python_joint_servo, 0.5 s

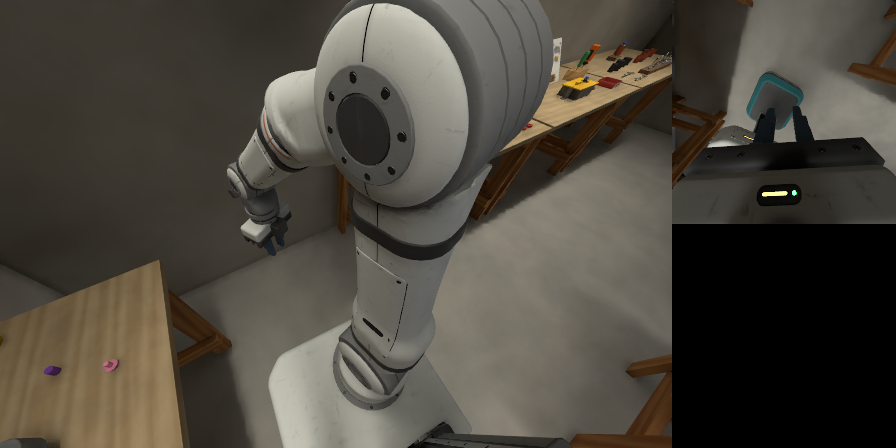R joints -17 0 132 0 48 -16, 382 100 221, 0 -1 -100, 56 -83 0, 24. Torso joints 557. Base. Head -26 49. Camera -7 116 725, 59 -28 -76, -44 -90 0
arm.servo_j([-0.303, 0.007, 2.309, -0.005, 0.831, -0.285])
arm.gripper.move(0.024)
torso.move(0.557)
base.move(0.000, 0.000, 0.000)
head.move(-0.452, 0.862)

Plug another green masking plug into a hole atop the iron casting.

arm.servo_j([-0.311, 0.007, 2.309, -0.007, 0.832, -0.276])
base.move(0.071, 0.008, 0.203)
